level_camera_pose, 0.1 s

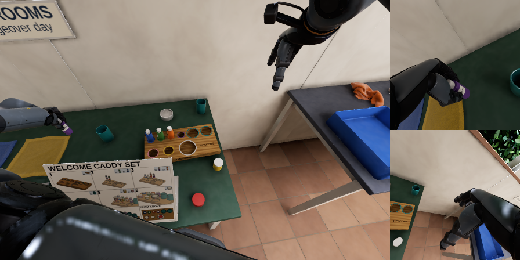R 220 234 382, 0 100 0, 28 0 96, 96, tips 17 -13 122, 29 106 123, 6 107 125, -18 107 121. L -651 577 487, 0 100 -1, 45 -1 -89, 24, tips 17 -25 123, 25 -66 125, 6 -66 124, -13 -42 57. Base. Head 16 52. Camera 731, 0 79 62, 100 0 0
R555559345500600500528500596096t500500500i500500500m500500500r500500500 L337644372500600499545499411024t500500500i500500500m500500500r500500500 B500500500 E500500

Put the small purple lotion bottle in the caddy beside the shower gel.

L341637372501600499544499410009t501488497i499507498m500505498r500501500
